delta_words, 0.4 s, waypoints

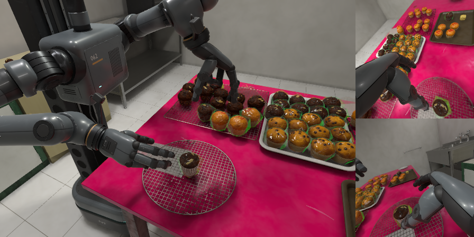R -64 373 392, 78 53 34, 50 -20 -84, 90, tips 17 -6 123, 28 100 125, 6 100 125, -13 40 66. L 87 272 476, -12 94 -32, -94 -21 -28, 90, tips 17 6 123, 28 -100 125, 6 -100 125, -13 -40 66. Camera 509, -2 58 82, 100 3 0

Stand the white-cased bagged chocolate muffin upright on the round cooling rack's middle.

done
